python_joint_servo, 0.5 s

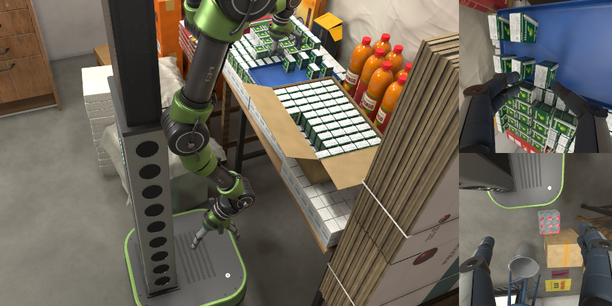R joints 1 -24 59 -1 -75 -1, 56 -221 700, 0 0 -100, 100 0 0, 126, tips 0 -75 146, 12 74 147, -12 74 147. L joints 15 5 94 -2 -111 -13, 527 329 999, 47 2 -88, -88 -5 -47, 48, tips 0 33 145, 12 -32 147, -12 -32 146. Torso joints 842. Base. Camera -231 -987 1976, 26 64 -72, 94 -33 5
right.servo_j([0.022, -0.418, 1.025, -0.011, -1.304, -0.014])
right.gripper.move(0.126)
right.move_thumb(0.000, -0.075, 0.146)
right.move_index(0.012, 0.074, 0.147)
right.move_middle(-0.012, 0.074, 0.147)
left.servo_j([0.259, 0.095, 1.632, -0.042, -1.929, -0.219])
left.gripper.move(0.048)
left.move_thumb(0.000, 0.033, 0.145)
left.move_index(0.012, -0.032, 0.147)
left.move_middle(-0.012, -0.032, 0.146)
torso.move(0.842)
base.move(0.000, 0.000, 0.000)

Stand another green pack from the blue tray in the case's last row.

right.servo_j([0.023, -0.419, 1.025, -0.012, -1.304, -0.015])
left.servo_j([0.246, 0.172, 1.405, -0.066, -1.885, -0.206])
left.move_thumb(0.000, 0.032, 0.145)
left.move_middle(-0.012, -0.031, 0.146)
